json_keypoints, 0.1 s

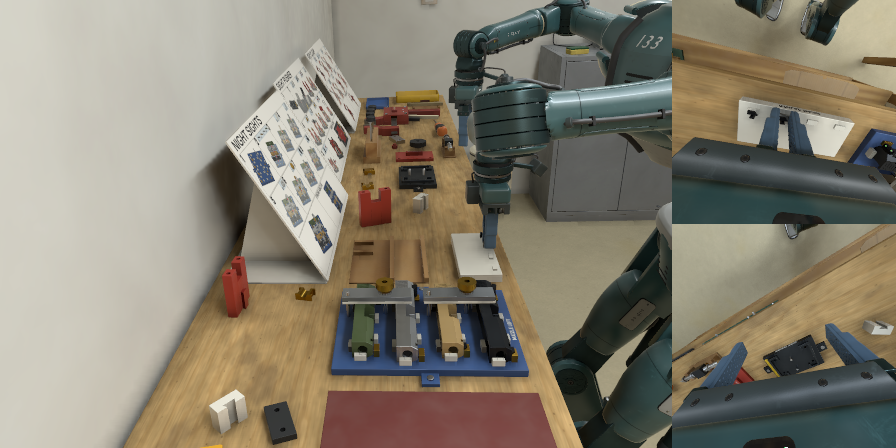R 390 -330 123, 0 0 -100, 15 99 0, 110. L 343 57 29, 0 0 -100, -12 99 0, 13. Base. Camera 387 1065 510, 22 -89 -41, -98 -21 -6
{"right": {"points": [390.3, -330.0, 243.1, 380.9, -394.7, 123.3, 400.0, -266.1, 122.9]}, "left": {"points": [343.5, 56.9, 149.2, 341.1, 73.5, 29.2, 345.2, 40.6, 29.2]}, "base": [0.0, 0.0, 0.000]}

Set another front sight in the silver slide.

{"right": {"points": [390.5, -329.9, 243.2, 381.1, -394.7, 123.4, 400.2, -266.1, 122.9]}, "left": {"points": [343.4, 56.9, 160.2, 341.3, 72.2, 40.2, 345.1, 41.9, 40.2]}, "base": [0.0, 0.2, 0.000]}
